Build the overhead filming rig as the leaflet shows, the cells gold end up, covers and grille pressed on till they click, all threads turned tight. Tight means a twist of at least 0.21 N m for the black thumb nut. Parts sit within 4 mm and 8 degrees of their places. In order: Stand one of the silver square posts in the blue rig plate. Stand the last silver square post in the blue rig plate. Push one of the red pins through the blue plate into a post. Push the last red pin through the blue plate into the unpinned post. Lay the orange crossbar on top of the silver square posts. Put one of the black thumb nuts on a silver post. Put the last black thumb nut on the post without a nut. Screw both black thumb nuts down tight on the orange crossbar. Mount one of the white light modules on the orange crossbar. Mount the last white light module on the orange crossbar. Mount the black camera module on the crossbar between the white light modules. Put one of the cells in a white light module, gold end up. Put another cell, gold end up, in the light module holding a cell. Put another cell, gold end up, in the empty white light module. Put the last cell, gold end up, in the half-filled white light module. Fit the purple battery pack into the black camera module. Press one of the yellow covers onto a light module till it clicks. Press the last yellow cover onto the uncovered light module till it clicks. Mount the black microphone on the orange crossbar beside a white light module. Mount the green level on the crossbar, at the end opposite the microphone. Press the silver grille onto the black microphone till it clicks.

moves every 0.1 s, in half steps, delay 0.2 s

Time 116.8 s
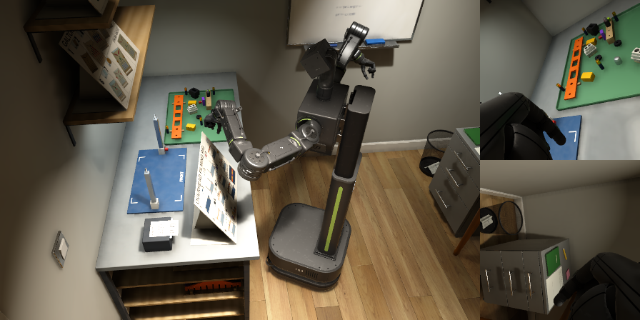C544 R684810745524578443592500539013t512521604i512557605m506537562r492534555l482533550e643724705 L470778590500600500566500425014t513479605i512442605m506464562r491466556l482467550e509747502

B501490539
B501488545
B501487550
B501485556
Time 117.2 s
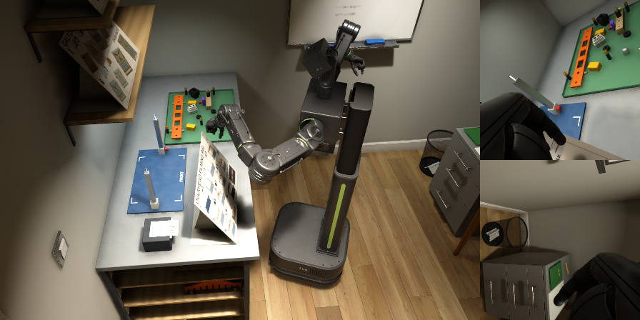C544 R670810756530578445588500548013t512521604i512557605m506537562r492534555l482533550e634724712 L472778580500600500573500432014t513479605i512442605m506464562r491466556l482467550e518747498

B501484562
B501483567
B502482571
B502481575
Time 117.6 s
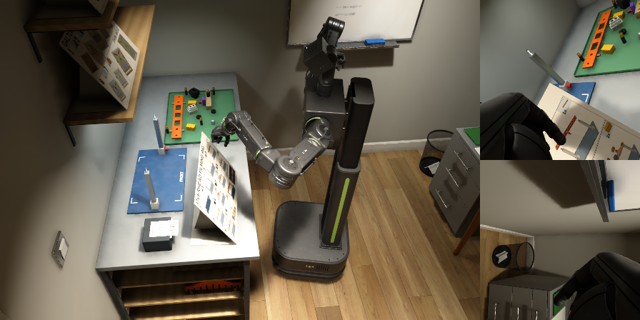C544 R645810772538578451579500562013t512521604i512557605m506537562r492534555l482533550e617724722 L478778565500600500584500445014t513479605i512442605m506464562r491466556l482467550e537747492

B502480579
B502479582
B502478584
B502478586
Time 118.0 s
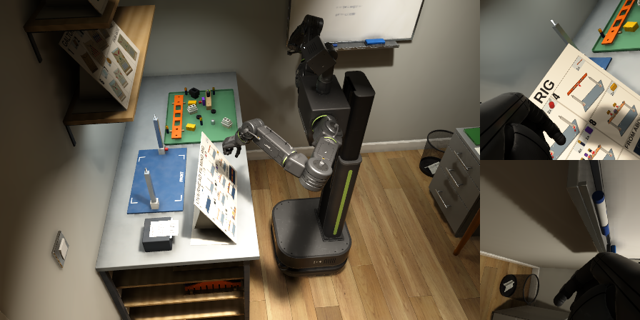C544 R607810786548578461563500578013t512521604i512557605m506537562r492534555l482533550e591724730 L490778547500600500594500465014t513479605i512442605m506464562r491466556l482467550e563747489

B502478588
B502477588
B502477588
B503477588
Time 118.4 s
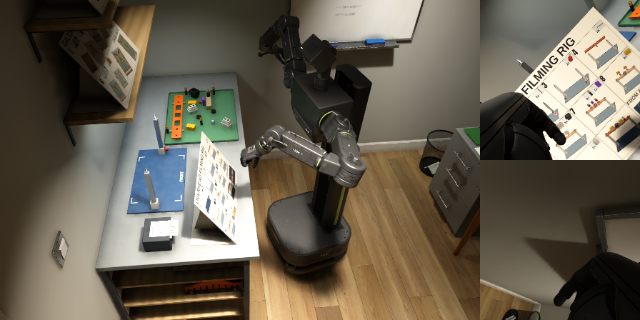C544 R561810791557578474542500591013t512521604i512557605m506537562r492534555l482533550e561724733 L509778531500600500599500490014t513479605i512442605m506464562r491466556l482467550e593747492

B503478587
B502478585
B502479582
B502480580
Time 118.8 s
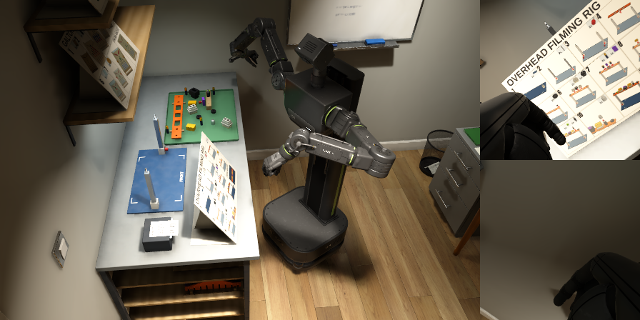C544 R516810784561578489517500599013t512521604i512557605m506537562r492534555l482533550e529724728 L530778519500600500599500515014t513479605i512442605m506464562r491466556l482467550e622747503

B502481577
B502481573
B502482569
B501483564
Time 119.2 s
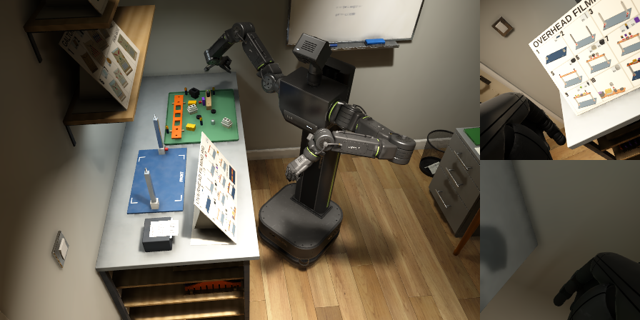C544 R477810768562578504494500600013t512521604i512557605m506537562r492534555l482533550e503724716 L552778514500600500593500537014t513479605i512442605m506464562r491466556l482467550e646747520

B501485559
B501486553
B501488547
B500490541
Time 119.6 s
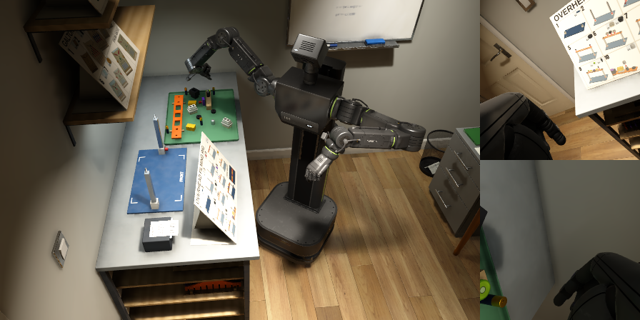C544 R450810750561578515476500597013t512521604i512557605m506537562r492534555l482533550e484724703 L570778513500600500584500554014t513479605i512442605m506464562r491466556l482467550e661747537

B500491535
B500493528
B501495521
B501496514
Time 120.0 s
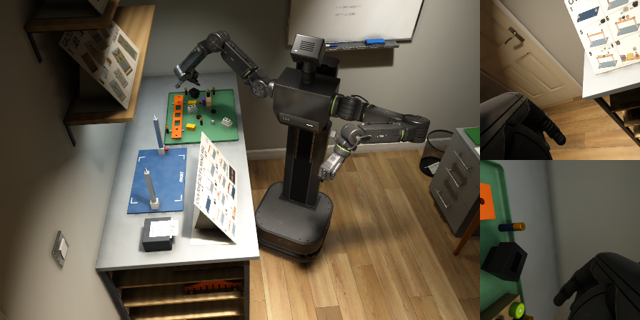C544 R435810736558578522465500594013t512521604i512557605m506537562r492534555l482533550e473724692 L581778514500600500578500563014t513479605i512442605m506464562r491466556l482467550e670747549

B500498507
hold
hold
hold
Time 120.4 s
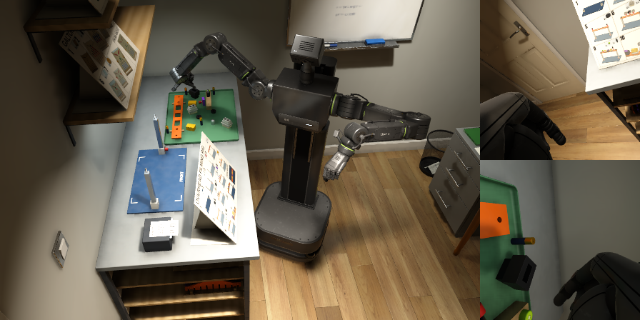C544 R430810731558578524462500592013t512521604i512557605m506537562r492534555l482533550e469724688 L584778515500600500575500566014t513479605i512442605m506464562r491466556l482467550e672747554

hold
hold
R506522504
R511544506
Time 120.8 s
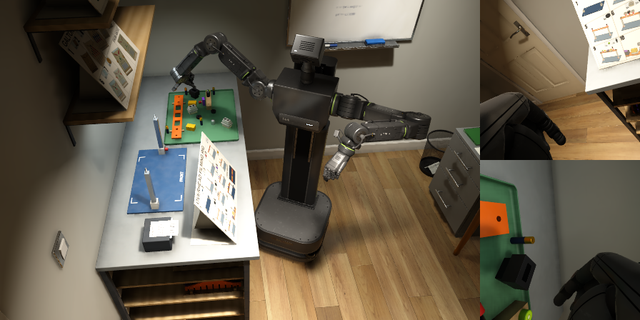C544 R431810731558578524462500592013t512521604i512557605m506537562r492534555l482533550e470724688 L584778515500600500575500566014t513479605i512442605m506464562r491466556l482467550e672747554

R515568509
R517580510500502500500
R515580509
R515576509
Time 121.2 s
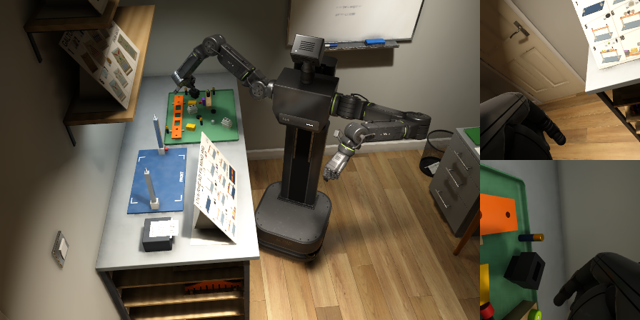C544 R432817732558578524462500593013t512521604i512557605m506537562r492534555l482533550e468727688 L584778515500600500575500566014t513479605i512442605m506464562r491466556l482467550e672747554

R514562507
R511548506
R508530503
hold
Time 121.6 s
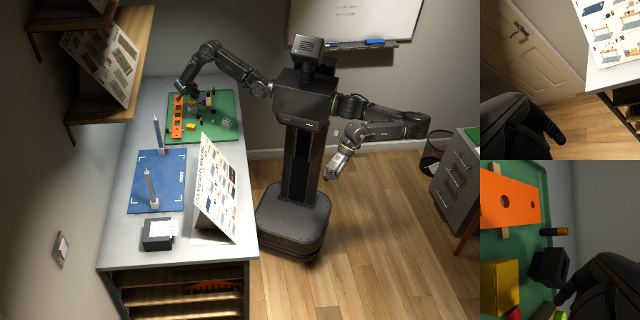C544 R434829733558578523463500593013t512521604i512557605m506537562r492534555l482533550e464734688 L584778515500600500575500566014t513479605i512442605m506464562r491466556l482467550e672747554

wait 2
R503498501
hold
R503504503
R503514503
